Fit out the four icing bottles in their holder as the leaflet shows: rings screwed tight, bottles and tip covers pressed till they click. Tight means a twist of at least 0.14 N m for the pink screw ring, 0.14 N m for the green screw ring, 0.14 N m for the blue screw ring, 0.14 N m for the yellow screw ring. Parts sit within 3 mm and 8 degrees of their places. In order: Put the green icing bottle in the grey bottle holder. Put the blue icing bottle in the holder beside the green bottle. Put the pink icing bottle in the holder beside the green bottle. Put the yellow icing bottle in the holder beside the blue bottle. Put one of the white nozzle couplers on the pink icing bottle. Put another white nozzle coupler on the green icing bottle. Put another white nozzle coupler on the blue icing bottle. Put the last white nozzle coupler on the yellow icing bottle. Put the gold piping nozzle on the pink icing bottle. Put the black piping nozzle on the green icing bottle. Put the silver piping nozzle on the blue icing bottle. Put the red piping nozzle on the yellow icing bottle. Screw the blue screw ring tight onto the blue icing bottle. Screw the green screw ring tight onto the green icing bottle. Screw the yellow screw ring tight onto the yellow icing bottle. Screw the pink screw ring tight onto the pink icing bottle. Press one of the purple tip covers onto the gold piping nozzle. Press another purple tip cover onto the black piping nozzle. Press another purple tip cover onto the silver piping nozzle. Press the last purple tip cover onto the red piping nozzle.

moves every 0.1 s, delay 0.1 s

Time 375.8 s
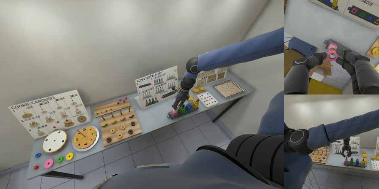C550 R571676369500600499570501571026t500475677i515523678m485524679e658526343 E485550

R499499498
hold
hold
R499499499
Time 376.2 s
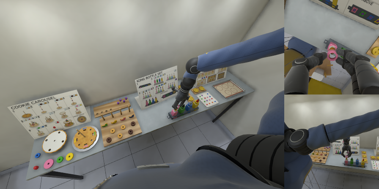C550 R571675369500600499571500571026t500475677i515523678m485524679e658526343 E485550

R498500499
R498500499
hold
hold
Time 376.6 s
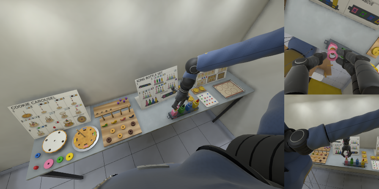C550 R570676369500600499571500571026t500475677i515523678m485524679e657526344 E485550

R500500499
R501505500e498511504
R501511500e501521503
R502518499e500527504
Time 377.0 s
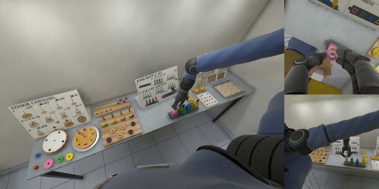C550 R570678370500600499571501571026t500475677i515523678m485524679e659530343 E485550

R502519500e498526505
R501517499e499520504
R500511499e499515503
hold
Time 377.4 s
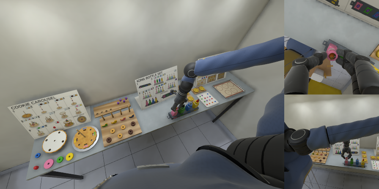C550 R570685370500600499570501571025t500476677i515523678m485524679e660539343 E485550

hold
hold
hold
R500498498
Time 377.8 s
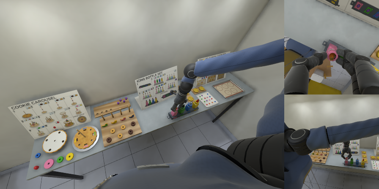C550 R570685370500600499571501571025t500476677i515523678m485524679e660540343 E485550

R500496497e498507502
R500500498e500509501
R500504498e497511503
R500504499
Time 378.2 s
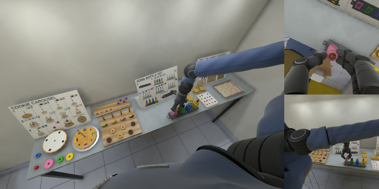C550 R570685369500600499571501571025t500475677i515523678m485524679e661541342 E485550

hold
hold
hold
R500500499t500510496i500494498m500492497e496505505
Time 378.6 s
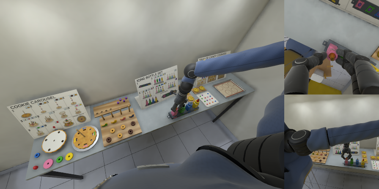C550 R570685369500600499571501571025t500475677i515522678m485523679e661542341 E485550

R500501499501502500500t500512495i500492497m500490497e498510504
R500502499501512500500t500513495e500512501
R500501500500524500500
R500500500500536500500m500490497
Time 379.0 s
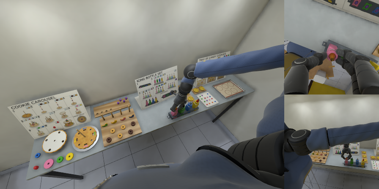C550 R570686370500600500585500552025t500475676i515522677m485523678e663547340 E485550

R500500500500544500500
R501500500500548500500
R501500501500550500500e495502505
R501500501500549500500
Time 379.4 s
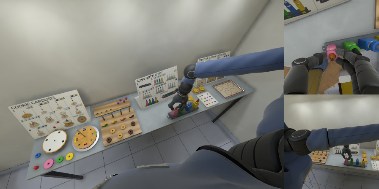C550 R570686370500600500600500493025t500475677i515522677m485523678e664548339 E485550

R501500501500549500500
R501500500500549500500
R501500500500549500500e497502504
R502500500500548500500
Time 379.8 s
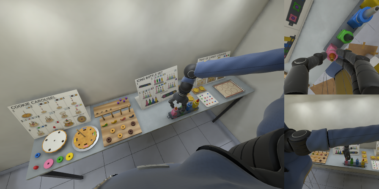C550 R570687370500600500564500424025t500475676i515522677m485523678e664550338 E485550

R502499500500548500500
R502499500500549500500e497503503
R502500500500549500500
R502500500500549500500
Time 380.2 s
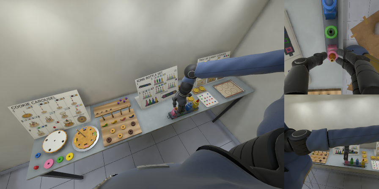C550 R571687370499600500508500400025t500476676i515522677m485524679e665551338 E485550

R502499499500548500500
R502499499500549500500e496501504
R501500499500549500500
R501499499500548500500
